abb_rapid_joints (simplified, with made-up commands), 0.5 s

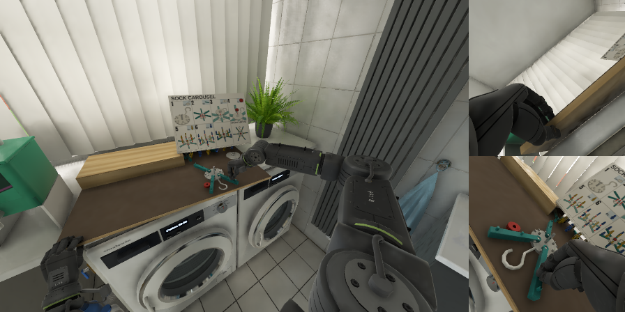R joints 86 83 -91 99 80 -43 16, 538 -432 45, 10 4 -99, 99 8 10, 0, tips 13 40 103, 21 42 105, 4 40 104, -9 36 47, -18 35 42. L joints 37 31 -64 84 -96 -49 136, 640 93 26, 96 -25 -14, -13 5 -99, 7, tips 13 -21 105, 18 -39 101, 3 -41 101, -10 -41 100, -22 -44 91. Torso joints 668. Base. Head -42 30. Camera 124 -60 474, 64 -59 -50, -67 -74 0
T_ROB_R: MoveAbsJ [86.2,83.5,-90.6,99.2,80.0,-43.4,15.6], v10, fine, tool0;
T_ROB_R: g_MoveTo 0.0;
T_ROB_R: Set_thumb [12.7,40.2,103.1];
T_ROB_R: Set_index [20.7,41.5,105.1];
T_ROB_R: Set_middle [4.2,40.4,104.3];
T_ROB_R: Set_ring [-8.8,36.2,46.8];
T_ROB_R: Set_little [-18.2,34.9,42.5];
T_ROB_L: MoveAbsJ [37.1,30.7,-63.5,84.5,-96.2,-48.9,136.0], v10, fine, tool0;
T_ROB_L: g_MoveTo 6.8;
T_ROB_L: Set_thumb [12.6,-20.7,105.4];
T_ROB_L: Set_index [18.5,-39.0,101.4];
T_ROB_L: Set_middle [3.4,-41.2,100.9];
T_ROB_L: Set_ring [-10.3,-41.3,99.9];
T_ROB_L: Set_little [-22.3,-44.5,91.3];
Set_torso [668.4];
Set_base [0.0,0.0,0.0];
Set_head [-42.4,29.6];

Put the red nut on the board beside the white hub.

T_ROB_R: MoveAbsJ [86.1,83.0,-90.8,99.7,77.5,-44.3,17.0], v10, fine, tool0;
T_ROB_R: Set_thumb [13.7,49.7,99.0];
T_ROB_R: Set_index [18.3,35.2,102.5];
T_ROB_R: Set_middle [4.2,35.2,101.5];
T_ROB_R: Set_ring [-9.0,36.4,46.5];
T_ROB_R: Set_little [-17.4,34.9,43.1];
T_ROB_L: MoveAbsJ [36.6,29.1,-64.8,80.6,-98.5,-51.1,140.1], v40, fine, tool0;
T_ROB_L: g_MoveTo 0.0;
T_ROB_L: Set_thumb [18.2,-64.5,83.5];
T_ROB_L: Set_index [16.8,-32.3,97.8];
T_ROB_L: Set_middle [4.3,-39.7,101.1];
T_ROB_L: Set_ring [-10.3,-41.1,99.8];
T_ROB_L: Set_little [-22.4,-44.2,91.3];
Set_base [0.1,-0.1,0.0];
